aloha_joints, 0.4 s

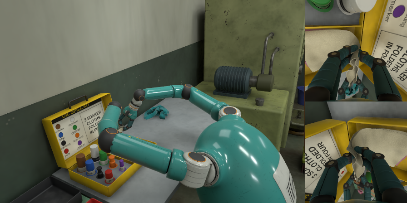R joints 119 55 -76 84 90 -64 -127, 668 -63 979, 42 31 -85, -90 0 -44, 0, tips 0 -7 145, 12 3 147, -12 2 146. L joints 127 50 -85 81 87 -69 -120, 671 53 981, 45 -14 -88, 89 1 45, 0, tips 0 6 146, 12 -3 147, -12 -4 147. Torso joints 386. Base. Camera -197 894 1643, 51 -78 -37, -85 -53 -6
[2.211, 0.866, -1.477, 1.406, 1.527, -1.202, -2.098, 0.00, 0.000, 0.006, 0.146, 0.012, -0.003, 0.147, -0.012, -0.004, 0.147, 2.080, 0.968, -1.328, 1.461, 1.573, -1.124, -2.218, 0.00, 0.000, -0.007, 0.145, 0.012, 0.003, 0.147, -0.012, 0.002, 0.146, 0.386, 0.000, 0.000, 0.000]

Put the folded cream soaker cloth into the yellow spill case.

[2.208, 0.909, -1.470, 1.517, 1.537, -1.233, -2.033, 0.00, 0.000, -0.029, 0.122, 0.012, 0.023, 0.131, -0.012, 0.024, 0.131, 2.068, 1.011, -1.318, 1.574, 1.576, -1.142, -2.142, 0.00, 0.000, 0.024, 0.124, 0.012, -0.024, 0.130, -0.012, -0.021, 0.132, 0.386, 0.000, 0.000, 0.000]
